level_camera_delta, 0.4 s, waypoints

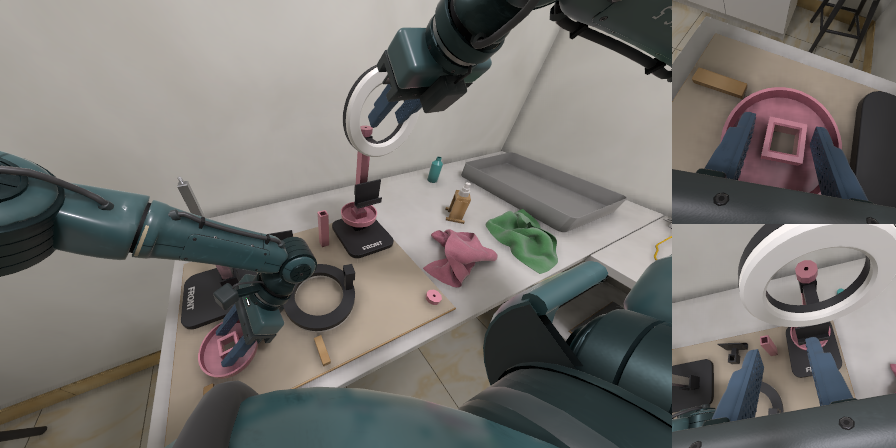R 82 94 369, -29 71 65, 91 0 41, 39. L -199 432 173, -62 69 -37, -51 0 86, 50. Base. Head -24 40. Camera 466, 0 64 77, 100 0 0

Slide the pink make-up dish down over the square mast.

R500500500 L500500500500500500455
